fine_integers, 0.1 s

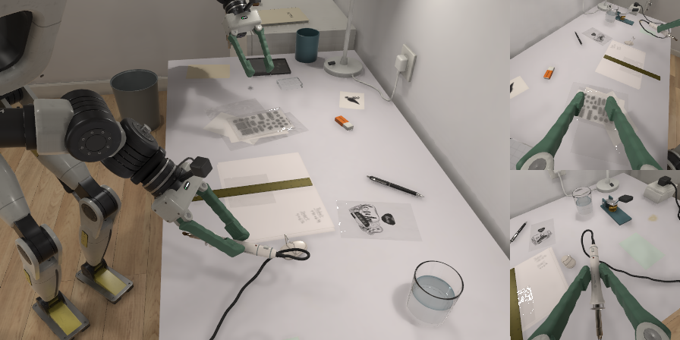R 775 0 111, 65 28 -70, 40 -92 0, 17. L 453 498 155, 67 -30 -68, -41 -91 0, 44. Camera 1121 -404 708, -47 62 -63, 80 60 0
77506,26,11092,-27043,-5635,-11285,1699,45334,49826,15525,26679,-5716,11740,4376

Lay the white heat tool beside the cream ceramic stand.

77118,524,11248,-26997,-5780,-11207,17,45306,49835,15514,26681,-5715,11739,4376
